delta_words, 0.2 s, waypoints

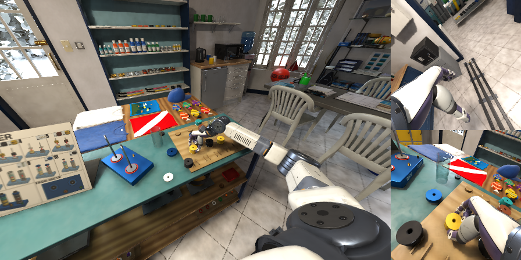R -10 521 529, -27 94 -23, -65 0 76, 25, tips 15 18 124, 16 73 126, 6 44 68, -10 40 61, -21 39 55. L -668 252 -388, 0 100 0, 82 0 58, 96, tips 15 12 123, 21 -106 124, 4 -106 125, -13 -107 122, -28 -104 102. Base. Head -28 37. Camera 556, 0 60 80, 100 0 0

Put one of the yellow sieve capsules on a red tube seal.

R left 5 up 18 near 2 close 15t501515497i502484497m500500498r500500498l500500499 L right 0 B500500500
